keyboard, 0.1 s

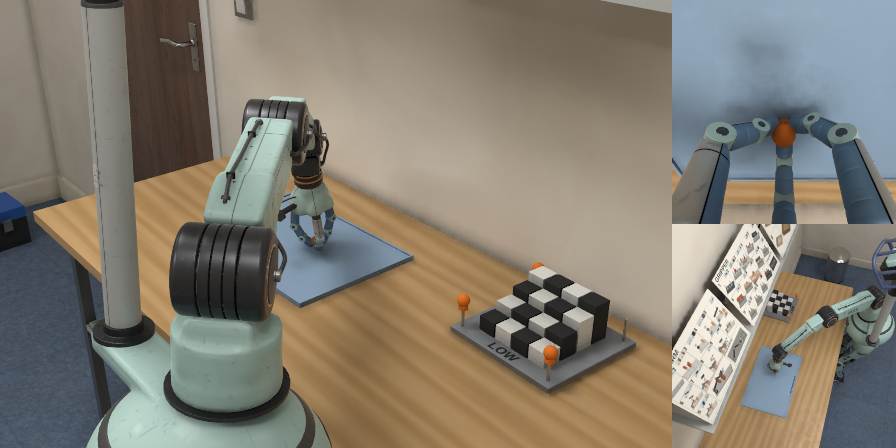R -64 867 1683, 8 99 12, -22 -11 97, 12, tips 0 -14 145, 12 7 145, -11 7 144. Base. Camera 897, -1 44 90, 100 3 0

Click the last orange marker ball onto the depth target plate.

> d5 r15 s3 e1 z15
